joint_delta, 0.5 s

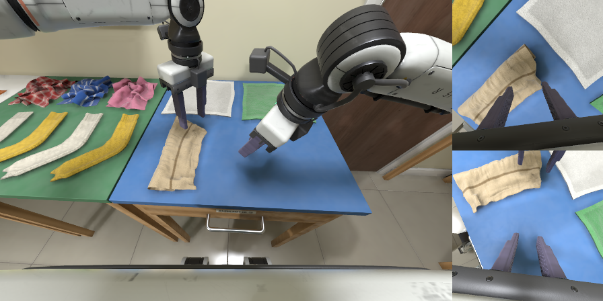R joints 91 40 -75 128 -96 85 34, 399 -59 883, 29 28 -91, 80 -60 7, 39. L joints 112 18 -107 79 109 -89 109, 513 102 877, 2 10 -99, 79 -62 -5, 62. Torso joints 220. Base. Head 0 52. Camera 145 0 1183, 62 0 -78, 0 -100 0

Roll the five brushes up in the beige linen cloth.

R497615504507446526567500 L510569511576504504337504 T498 B500500500 E501500
